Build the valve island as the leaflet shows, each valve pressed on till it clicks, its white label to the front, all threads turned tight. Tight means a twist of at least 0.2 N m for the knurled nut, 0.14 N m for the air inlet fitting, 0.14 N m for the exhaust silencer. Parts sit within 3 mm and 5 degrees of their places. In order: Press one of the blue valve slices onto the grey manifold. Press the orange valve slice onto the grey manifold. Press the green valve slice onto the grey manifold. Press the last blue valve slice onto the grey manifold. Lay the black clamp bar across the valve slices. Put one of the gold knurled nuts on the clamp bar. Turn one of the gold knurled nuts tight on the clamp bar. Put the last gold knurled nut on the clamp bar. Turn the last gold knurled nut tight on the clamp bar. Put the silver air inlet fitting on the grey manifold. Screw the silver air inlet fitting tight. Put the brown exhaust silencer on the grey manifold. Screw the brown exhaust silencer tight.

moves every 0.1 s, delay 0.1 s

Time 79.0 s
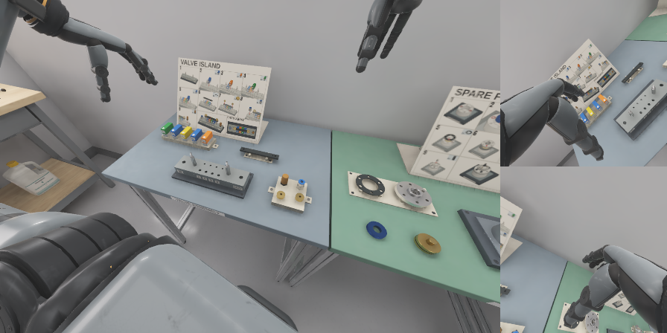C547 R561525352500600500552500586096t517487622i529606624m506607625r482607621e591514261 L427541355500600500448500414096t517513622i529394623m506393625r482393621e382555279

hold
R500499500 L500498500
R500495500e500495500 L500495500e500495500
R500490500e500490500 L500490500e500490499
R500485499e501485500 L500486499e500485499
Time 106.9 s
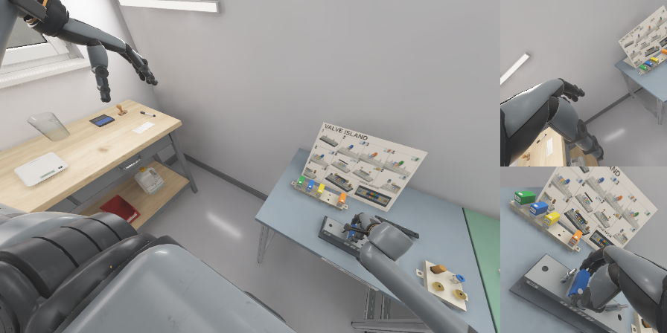C547 R600659312499600501554500584050t517514624i527580624m506580624r486543556e610593205 L427541355500600500448500415096t517513622i529394623m506393625r482393621e383556280

R500517499
R501517499
hold
R501516498
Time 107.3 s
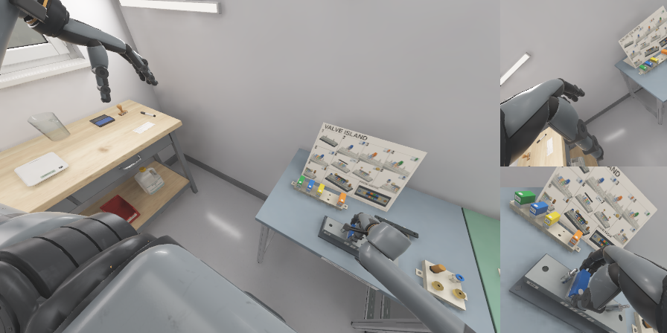C547 R601660313500600501554499584050t516513623i526579624m506579624r486543556e610594206 L427541355500600500448501415096t517513622i529394623m506393625r482393621e383556280

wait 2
R501512498
R501508498
R500504498
R500500498
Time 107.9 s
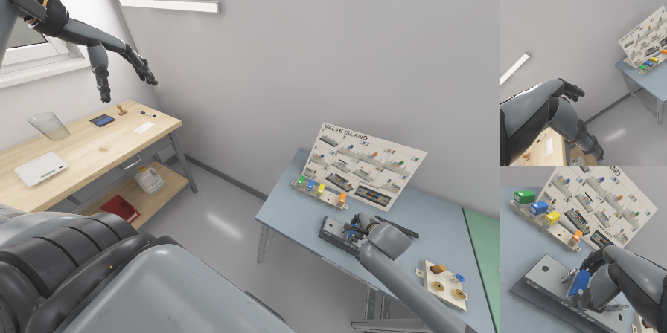C547 R601660313499600500555500584050t516513623i526579624m506579624r486543556e610594205 L427541355500600500448500415096t517513622i529394623m506393625r482393621e383556280

R500497499
R500496499
hold
R500496499
hold
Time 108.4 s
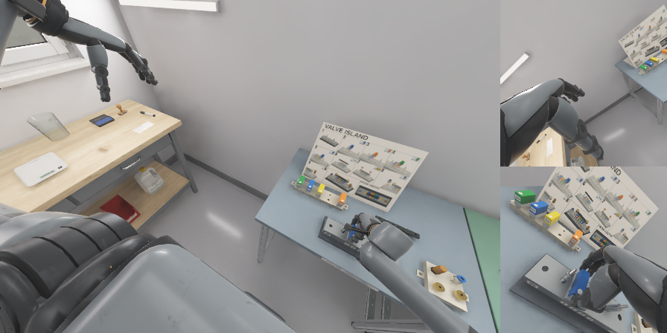C547 R600659311499600500554501584050t517513623i527579624m506579624r486543556e609593204 L426541355500600500448500415096t517513622i529394623m506393625r482393621e382555279

hold
Rt501521497i499489499m500489498
Rt499500500i500499500m500499500
Rt500499500i500501500m500501500
Rt500499500i500501500m500501500
Rt500499500i500502500m500501500
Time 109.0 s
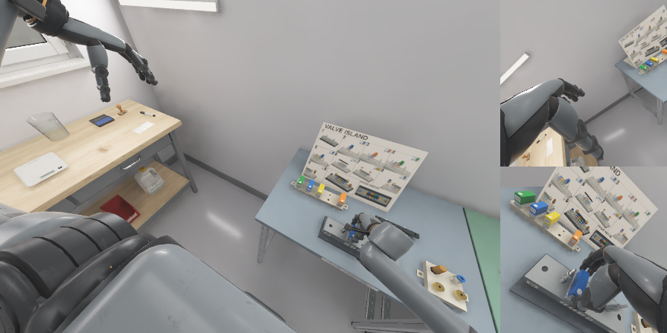C547 R600659312499600500554501584054t516511624i527581625m506581625r486543556e609593204 L426541355500600500448500415096t517513622i529394623m506393625r482393621e382555279

Rt500498500i500502500m500502500
Rt500492500i501508500m500508500r500499504
Rt500494500m500508500r500499505
Rt500497500i500503500m500504500r500499505
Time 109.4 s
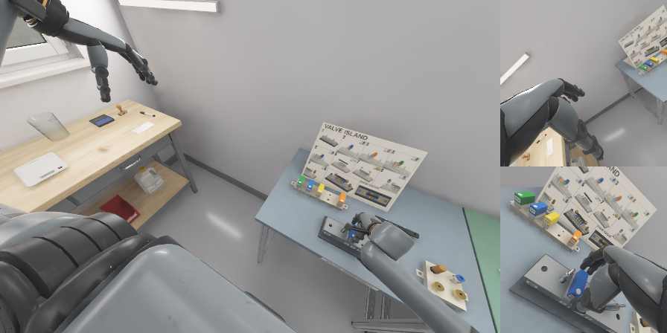C547 R600658312499600500554501584064t516506624i527587625m506587625r487542559e610593204 L426541355500600500448500415096t517513622i529394623m506393625r482393621e382555279

Ri500499500m500499500r500499505
Ri500498500r500499505
Rt500501500r500499504
hold
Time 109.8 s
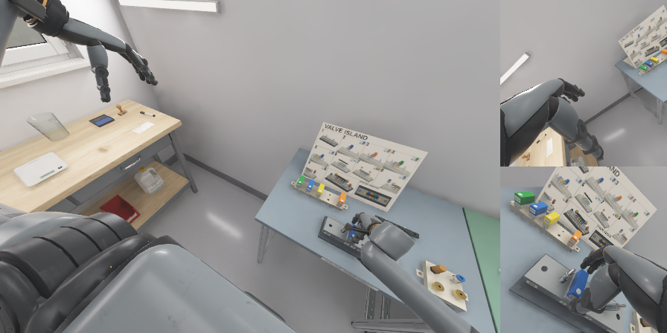C547 R600658312499600500554501584066t516505624i527588625m506588625r487541565e610593204 L426541355500600500448500415096t517513622i529394623m506393625r482393621e382555279

hold
R500496500
R500491500
R500484500
R500481500t500499500i500501500m500501500e507490501
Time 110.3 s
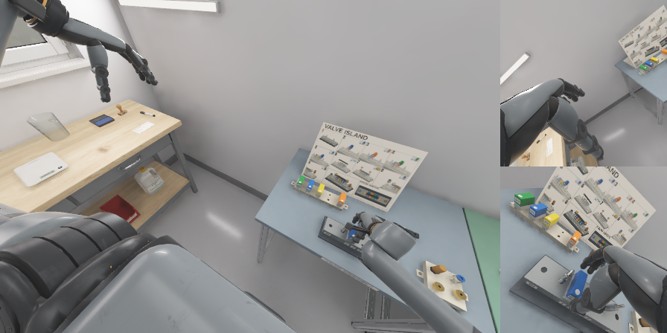C547 R600656312499600500554501584066t516506624i527588625m506588625r487540566e610592204 L426541355500600500448500415096t517513622i529394623m506393625r482393621e382555279

R500479503
R501480507
R503484515
R505489525
